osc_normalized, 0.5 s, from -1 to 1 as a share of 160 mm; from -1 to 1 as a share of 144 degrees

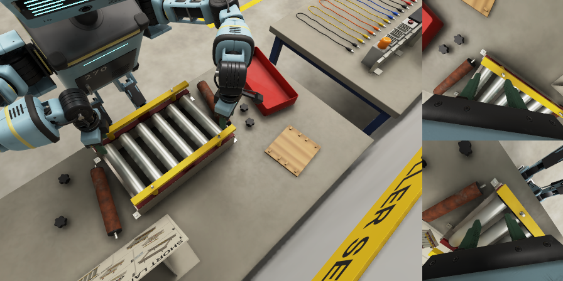R 392 -184 960, 0 0 -100, -88 48 0, 52. L 608 180 1008, 1 1 -100, 39 -92 0, 52. Base. Camera 922 -191 1716, -35 34 -87, 65 76 3

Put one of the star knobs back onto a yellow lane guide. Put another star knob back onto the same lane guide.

[0.251, -0.792, -0.229, 0.000, -0.001, -0.134, 0.05, -0.028, 0.685, -0.443, 0.003, 0.004, -0.266, 0.05, 0.000, 0.000, 0.000]
